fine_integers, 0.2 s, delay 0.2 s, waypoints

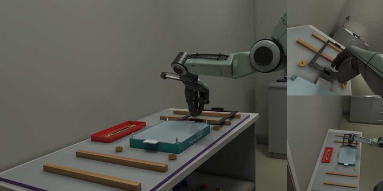R 546 -487 88, 2 -12 -99, -41 -91 10, 16, tips 20 39 149, 30 73 150, 8 74 150, -13 48 80. Base. Camera 451 880 370, 22 -96 -15, -97 -22 -6
54604,-48728,8781,29628,-6373,630,1570,1967,3872,14886,3023,7350,15014,828,7355,14974,-1314,4799,7988,0,0,0

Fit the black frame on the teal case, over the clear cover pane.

54639,-49660,8126,29422,-5354,-381,1544,1963,3892,14883,3028,7422,15025,830,7501,14964,-1313,4769,8025,-17,-15,-11
